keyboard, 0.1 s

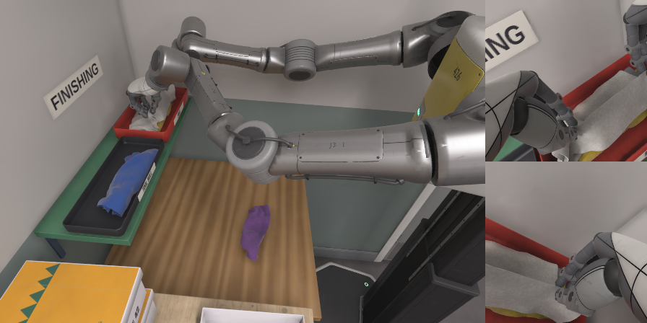R -262 473 930, -7 100 5, -94 -9 33, 0, tips 18 46 133, 24 62 136, 6 61 135, -11 56 131. L -274 472 766, -2 97 22, 96 8 -27, 0, tips 18 -45 134, 24 -60 136, 7 -60 135, -11 -54 132. Base. Camera 885, 3 66 75, 100 -4 0

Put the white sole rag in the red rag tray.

R> a2 f1 j1 L> a2 f1
